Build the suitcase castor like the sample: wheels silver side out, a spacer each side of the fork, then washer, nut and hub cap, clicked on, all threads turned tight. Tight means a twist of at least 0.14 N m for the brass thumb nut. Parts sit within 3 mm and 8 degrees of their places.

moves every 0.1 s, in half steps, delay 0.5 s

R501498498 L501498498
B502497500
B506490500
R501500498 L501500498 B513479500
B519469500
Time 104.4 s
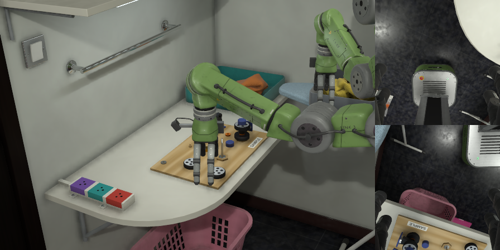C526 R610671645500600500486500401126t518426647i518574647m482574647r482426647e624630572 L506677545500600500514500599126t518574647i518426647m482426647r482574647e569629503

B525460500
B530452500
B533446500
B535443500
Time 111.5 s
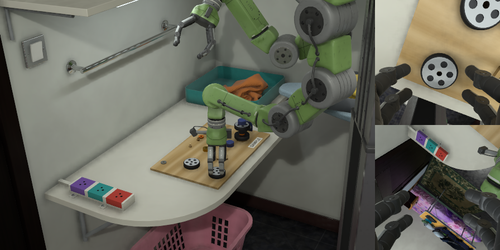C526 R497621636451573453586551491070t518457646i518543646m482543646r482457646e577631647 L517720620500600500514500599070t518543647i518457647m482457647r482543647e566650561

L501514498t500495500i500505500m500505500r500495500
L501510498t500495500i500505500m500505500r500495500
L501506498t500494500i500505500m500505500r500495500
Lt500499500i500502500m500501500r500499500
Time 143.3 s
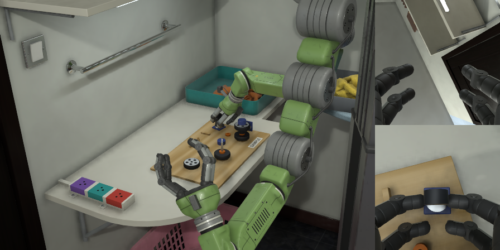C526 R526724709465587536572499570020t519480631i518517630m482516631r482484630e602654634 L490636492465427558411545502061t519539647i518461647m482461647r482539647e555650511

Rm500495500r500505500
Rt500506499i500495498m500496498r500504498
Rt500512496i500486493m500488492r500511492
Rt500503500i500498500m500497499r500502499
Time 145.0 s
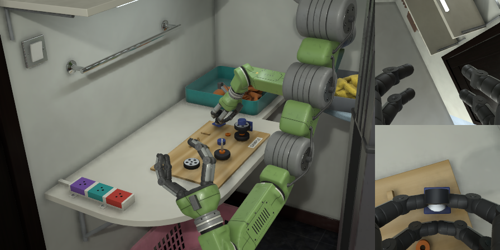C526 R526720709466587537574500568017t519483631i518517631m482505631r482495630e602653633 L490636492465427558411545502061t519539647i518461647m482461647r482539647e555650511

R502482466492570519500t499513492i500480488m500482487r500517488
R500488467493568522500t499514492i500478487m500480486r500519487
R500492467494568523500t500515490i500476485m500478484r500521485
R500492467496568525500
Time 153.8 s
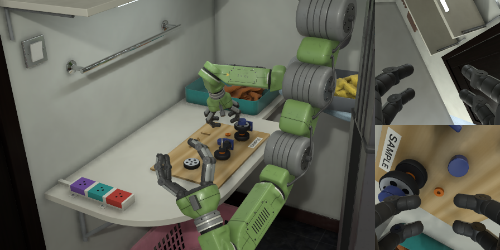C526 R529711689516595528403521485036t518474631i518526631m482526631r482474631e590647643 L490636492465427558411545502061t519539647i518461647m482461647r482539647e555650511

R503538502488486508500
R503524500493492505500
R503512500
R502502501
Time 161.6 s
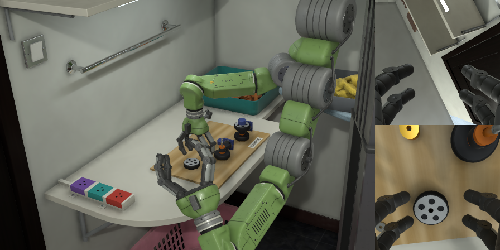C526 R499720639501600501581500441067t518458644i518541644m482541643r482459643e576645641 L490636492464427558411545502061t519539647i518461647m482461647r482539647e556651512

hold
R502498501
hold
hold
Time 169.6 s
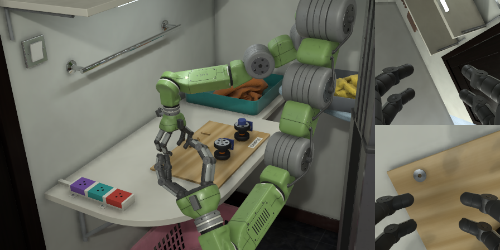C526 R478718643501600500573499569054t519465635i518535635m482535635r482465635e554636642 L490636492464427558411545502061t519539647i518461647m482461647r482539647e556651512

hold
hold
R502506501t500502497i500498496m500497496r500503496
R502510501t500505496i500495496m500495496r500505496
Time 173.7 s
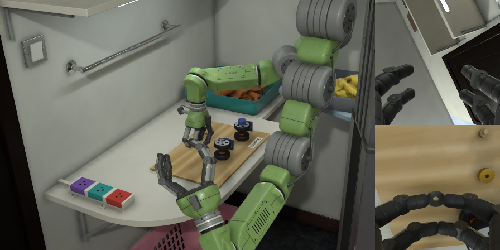C526 R504714644499600500562501579014t519484631i518514631m482506630r482494629e581638641 L490636492465427558411545502061t519539647i518461647m482461647r482539647e556650511

R523514503e517512498
R508514503
hold
hold
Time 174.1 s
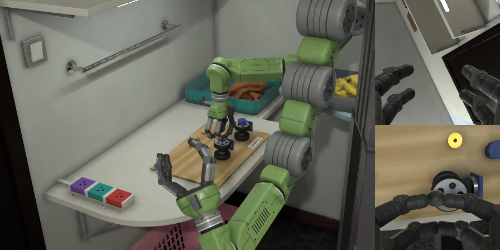C526 R523707644499600500562501579014t519484631i518514631m482506630r482494629e600635641 L490635492465427558411545502061t519539647i518461647m482461647r482539647e555650511

hold
R498500506497500498500
R493502509497500495500i500491495r500504498
R490506513495500493500
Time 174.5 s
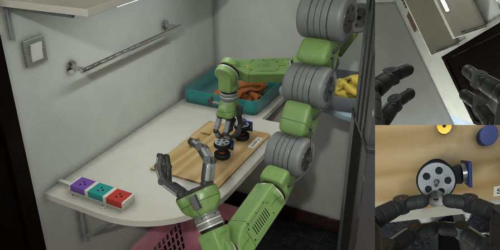C526 R529708645500600500562500579014t519484631i518514631m482506630r482494629e606636640 L490635492465427558411545502061t519539647i518461647m482461647r482539647e556651511

R491510511495500493500
R495512506
R500514503
R502516501
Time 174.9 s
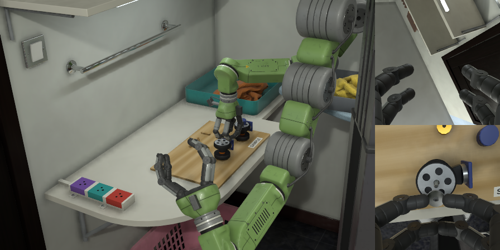C526 R529709645501600499562500579014t519484631i518514631m482506630r482494629e605637640 L490635492465427558411545502061t519539647i518461647m482461647r482539647e556651512

R504516501
R503514500
R502512501
hold
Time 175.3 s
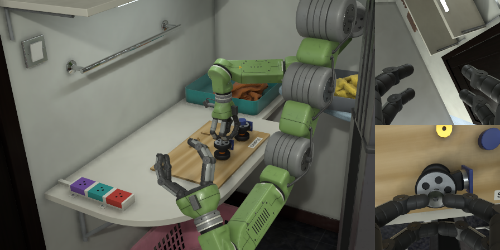C526 R527710647505600496562500579014t519484631i518514631m482506630r482494629e600637640 L490636492464427558411545502061t519539647i518461647m482461647r482539647e556651511

hold
hold
hold
hold
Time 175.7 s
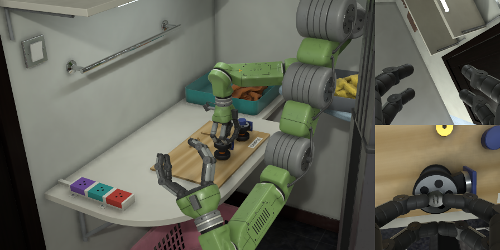C526 R527714646505600496562500579014t519484631i518514631m482506630r482494629e599639640 L490635492465427558411545502061t519539647i518461647m482461647r482539647e556651511

Rt500503499i500495498m500498499r500502499
Rt500500499i500499500m500499500r500501500
R502498501t500499500i500501500m500501500r500499500
R502496501t500498500i500502500m500502500r500498500
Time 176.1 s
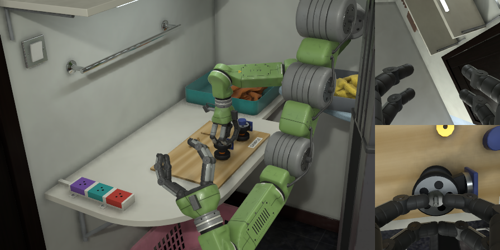C526 R527715646505600496562500579014t519484631i518514631m482506630r482494629e599639640 L490636492465427558411545502061t519539647i518461647m482461647r482539647e556651511

R500486503t500497500i500503500m500503500r500498500
R497476508t500494499i500507499m500512500r500488500
R482472526500500503500t500490500i500512500m500517501r500483501
R465478544t500490500i500512500m500517501r500482501
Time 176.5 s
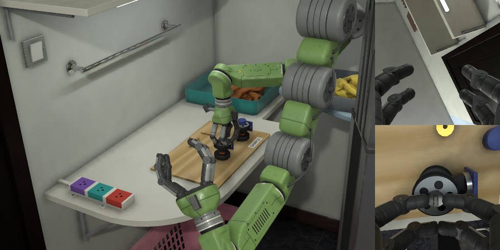C526 R527715646505600496562500579014t519483631i518514631m482507630r482493630e599639640 L490636492465427558411545502061t519539647i518461647m482461647r482539647e556651511

R449488561503500502500t500495500i500508500
R444502568505500504500m500506500
R458530553505500504500
R475556534503500505500
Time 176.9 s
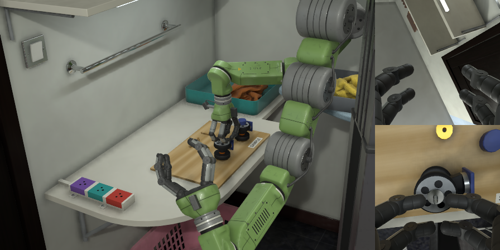C526 R525711648504600496562500579028t519476631i518520631m482517630r482483630e598638640 L490636492465427558411545502061t519539647i518461647m482461647r482539647e556651511

R490562515
R499554504
R503542500
R503528500503500502500
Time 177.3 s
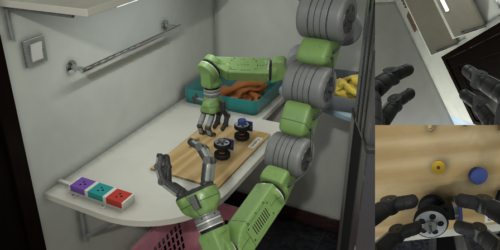C526 R515710660502600498562500579041t519471631i518528631m482528631r482472631e589638642 L490636492464427558411545502061t519539647i518461647m482461647r482539647e556651511

R502514501
hold
hold
hold
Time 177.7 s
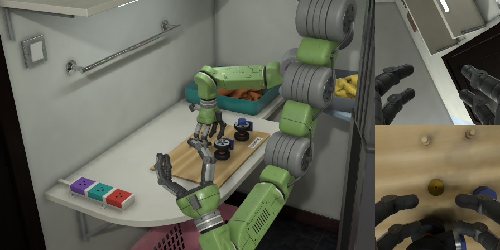C526 R513723662501600499562500579041t519471631i518528631m482529631r482472631e585643644 L490635492465427558411545502061t519539647i518461647m482461647r482539647e556651512

R502510501t500504500i500497500m500497500r500503500
R500520503497500500500t500506500i500495500m500495500r500505500
R502526501i500495500m500495500r500505500
R500524503i500495500m500495500r500505500
R502520501t500501500i500495500m500495500r500505500
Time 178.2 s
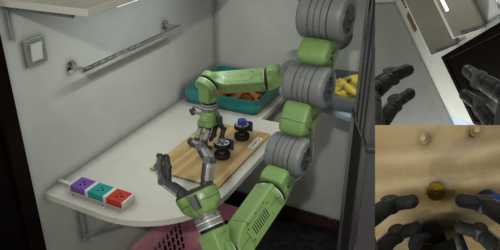C526 R513725662500600501562499579041t519471631i518528631m482529631r482472631e585643643 L490636492465427558411545502061t519539647i518461647m482461647r482539647e556651512

R502514501t500502500i500495500m500495500r500505500
R503508500t500503500i500495500m500495500r500505500
Rt500503500i500495500m500495500r500505500
Rt500504500i500495500m500495500r500505500
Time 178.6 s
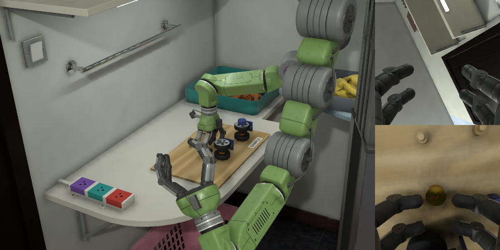C526 R513730663500600499562500579030t519477631i518523631m482523631r482477631e584645644 L490636492465427558411545502061t519539647i518461647m482461647r482539647e556651512

Rt500499500i500500499m500495500r500505500
Ri500500499m500495500r500505500
Rm500495500r500505500
Rm500495500r500505500
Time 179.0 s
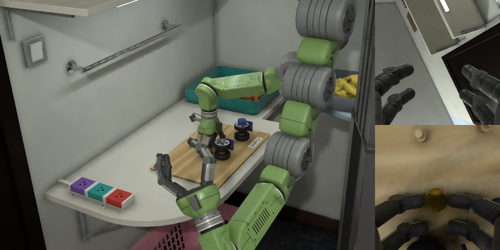C526 R513732662500600499562500579023t519479631i518518631m482518631r482482631e583645644 L490635492465427558411545502061t519539647i518461647m482461647r482539647e556651512

Rm500495500r500505500
Rm500495500r500505500
Rt500504499i500497499m500498498r500502498
Rt500508498i500492497m500494496r500506496
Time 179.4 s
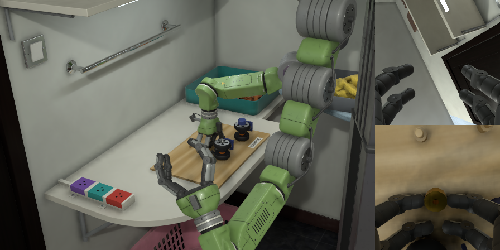C526 R513732662500600499562500579023t519479631i518518631m482512631r482488631e583645644 L490636492465427558411545502061t519539647i518461647m482461647r482539647e556651512

Rt500511496i500487494m500490493r500510493
Rt500510495i500486493m500489493r500511493
R502496501t499510496i500485493m500489494r500511494
R502482501
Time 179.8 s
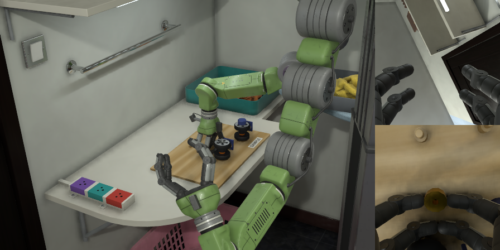C526 R513732662500600499562500579023t519479631i518518631m482507631r482493631e583645644 L490636492465427558411545502061t519539647i518461647m482461647r482539647e556651512

R502464501
R502438501t500509495m500489493r500511493
R506416499500498500500
R519406492500486500500
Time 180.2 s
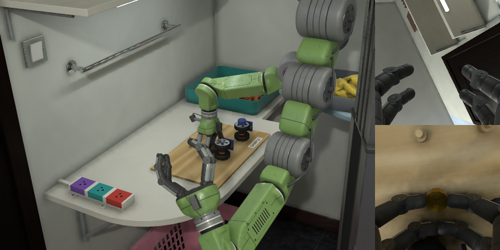C526 R513732662500600499562500579019t519482630i518517631m482506629r482494629e583645644 L490636492465427558411545502061t519539647i518461647m482461647r482539647e556651512

R533410480500470500500
R544438474500452500500
R546470470498438499500
R545494472500434497500e540480491
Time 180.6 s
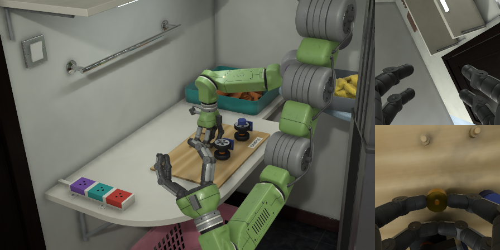C526 R513722662500600500562500579018t518483631i518517631m482506630r482494630e585643643 L490636492465427558411545502061t519539647i518461647m482461647r482539647e556651512

R541502474501438498500e539488493
R539504477500450500500e538500494
R536504480498460499500e535508495
R530504485498472499500e528508497
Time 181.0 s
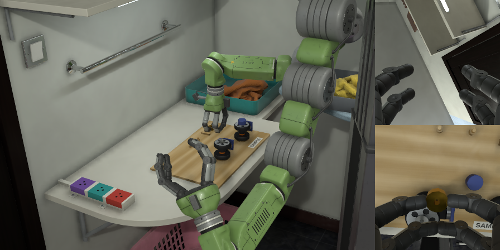C526 R521707657499600500534501594018t518483631i518517631m482506630r482494630e596637641 L490635492465427558411545502061t519539647i518461647m482461647r482539647e556651512

R523506487500482500500e521508499
R513504493500492500500
R506502499
hold
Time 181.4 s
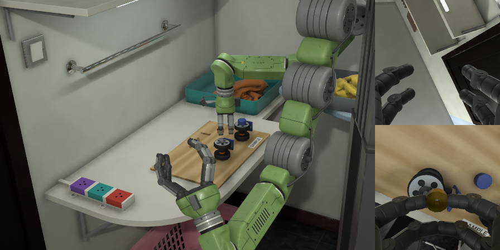C526 R527707653500600500500500600018t518483631i518517631m482506630r482494630e602636639 L490636492465427558411545502061t519539647i518461647m482461647r482539647e556650511

hold
hold
Ri499485492
R497500500i499485492
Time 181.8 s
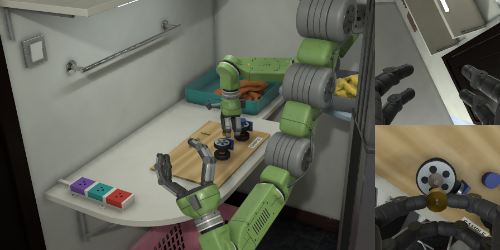C526 R531708650500600500488500599018t518483631i518517631m482506630r482494630e607637639 L490635492465427558411545502061t519539647i518461647m482461647r482539647e556651512

R487500497499500502500i499485492
R482506496i499485492
R486514499i498485492
R492518501i498485492
R497516500i498485492
R502514501i498485492
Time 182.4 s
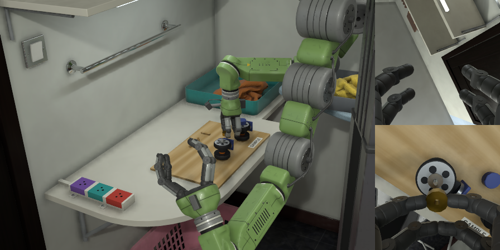C526 R530708650500600500488500599018t518483631i518517631m482506630r482494630e606637639 L490635492465427558411545502061t519539647i518461647m482461647r482539647e556651512

R503512502i498485492
R503508502i498485492
R502504501i498485492
Ri498485492
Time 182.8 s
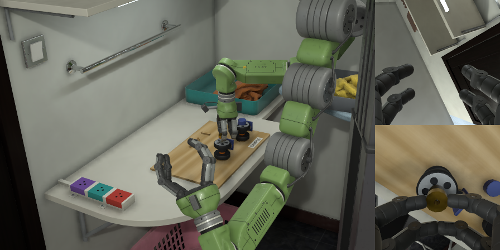C526 R527711650500600500488500599018t518483631i518517631m482506630r482494630e603639640 L490636492464427558411545502061t519539647i518461647m482461647r482539647e556651512

Ri498485492
Ri498485492
R503500500500514500500i498485492
R502500494500538500500i498485492
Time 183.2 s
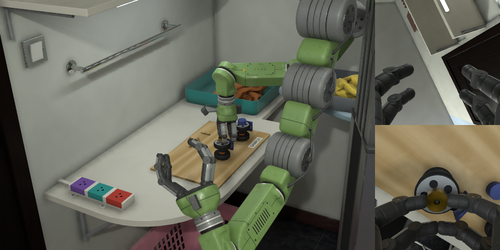C526 R527713650500600500488500599018t518483631i518517631m482506630r482494630e603639640 L490636492465427558411545502061t519539647i518461647m482461647r482539647e556651512

R500500490500566500500i498485492
R500500487500592500500i498485493
R496500486500608500500i497485492
R493500487500614500500i497485492
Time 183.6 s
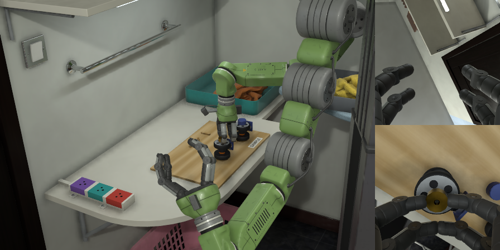C526 R527713650499600500489500599018t518483631i518517631m482506630r482494630e603639640 L490636492465427558411545502061t519539647i518461647m482461647r482539647e556651512

R489500489498616499500i497485492
R486500492497616500500i497485492
R485500496500614500500i497485492
R484500498500614500500i497485493
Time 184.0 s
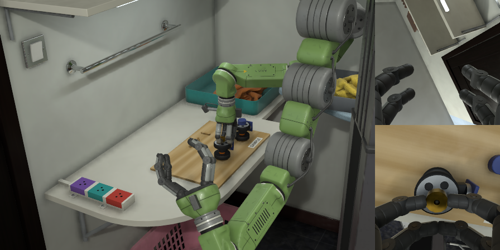C526 R527713647499600500541500591018t518483631i518517631m482506630r482494630e604641640 L490636492465427558411545502061t519539647i518461647m482461647r482539647e556651512

R483500502500614500500i497485492
R485500506498614499500i497485493
R485500509500614500500i497485492
R489500511500614500500i497485492
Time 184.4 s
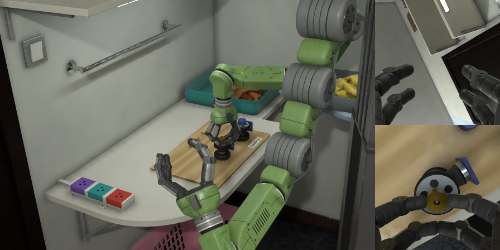C526 R524713645500600500595500532018t518483631i518517631m482506630r482494630e602644640 L490636492465427558411545502061t519539647i518461647m482461647r482539647e556651512

R490500515499614502500i497485492e489504501
R494500518499614502500i497485492
R498500519500616500500i497485492
R501500518500616500500i497485492
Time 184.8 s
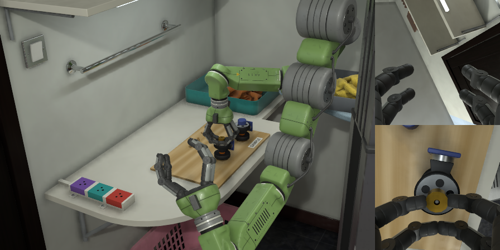C526 R521714645501600500588499452018t518483631i518517631m482506630r482494630e598647641 L490636492465427558411545502061t519539647i518461647m482461647r482539647e556651512

R504502518498614499500i496485492
R506502518498614499500i496485492
R510500516500614500500i496485493
R514500514500614500500i496485493
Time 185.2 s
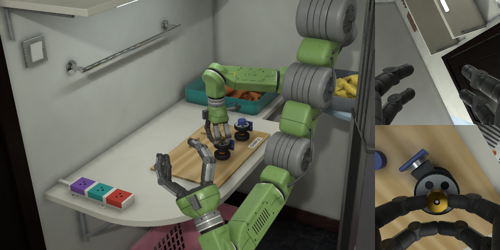C526 R518714648500600500514500401018t518483631i518517631m482506630r482494630e595649641 L490636492465427558411545502061t519539647i518461647m482461647r482539647e556651512

R517500511500614500500i496485493
R518500509500614500500i496485492
R519500505500614500500i496485492
R519500502500614500500i496485492
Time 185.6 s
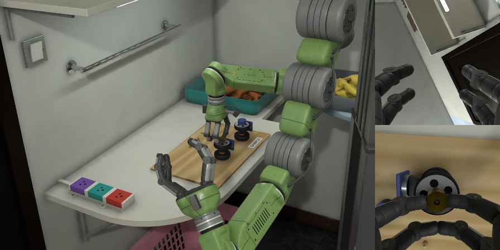C526 R519714651500600499445499416018t518483631i518517631m482506630r482494630e595650641 L490636492465427558411545502061t519539647i518461647m482461647r482539647e556651512

R517500498498604499500i496485492
R515500497498584499500i496485492
R510500497500556500500i496485492
R506500499500526500500i496485492
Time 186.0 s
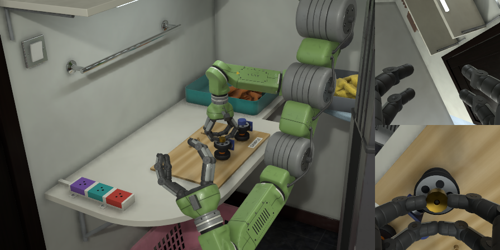C526 R523714653499600499400499494018t518483631i518517631m482506630r482494630e599653640 L490636492465427558411545502061t519539647i518461647m482461647r482539647e556651512

Ri496485492
Ri496485492
Ri495485492
Ri495485492
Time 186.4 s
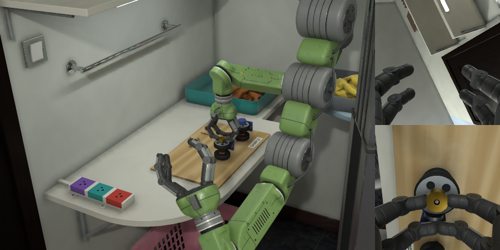C526 R525714653499600499413500549018t518483631i518517631m482506630r482494630e601654640 L490636492465427558411545502061t519539647i518461647m482461647r482539647e556651512

Ri495485492
R502502501i495485492
Ri495485492
Ri495485492
Ri495485492
Rt501509496i495485492
Rt501507497i497489495m500491495r500509495
R502502501500498500500t500502499i499496499m500497499r500503499
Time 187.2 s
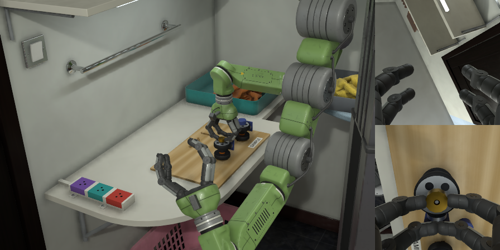C526 R525714653499600499416500554018t518483631i518517631m482506630r482494630e602654640 L490635492465427558411545502061t519539647i518461647m482461647r482539647e556651512

R502502501500496500500t499500500i500500501m500501500r500499500
R502502501500492500500t499499500i500501500
R500502503501484498500t500498500i500502500m500502500r500498500
R496502505501458498500t500497500i500502500m500502500r500498500
R491500505500430500500t500494501i500505500m500507500r500493500
R486498504499404502500t500495500i500507499m500512500r500487500e486490502
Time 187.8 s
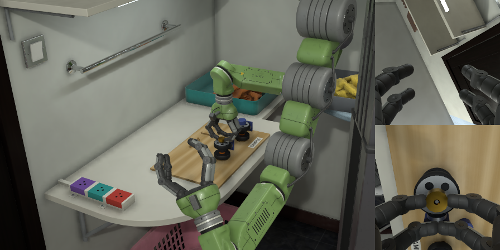C526 R525714653499600499416500554019t519482631i518517631m482506630r482494630e602654640 L490635492465427558411545502061t519539647i518461647m482461647r482539647e556651512

R486498502499388502500t500499499i500504499m500511500e485488503
R486498499502382501500t500503499i500500499e485490503
R487500494502382501500i500497500e485492503
R486500492499380502500i500496500e485490503 Le502506501
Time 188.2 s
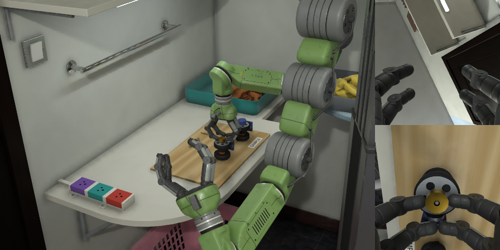C526 R524714653500600499406500534025t518479631i518520631m482509630r482492630e600653640 L490636492465427558411545502061t519539647i518461647m482461647r482539647e556651512

R489500489499380502500
R492498484500380500500
R495498483502380501500
R501500483499380502500
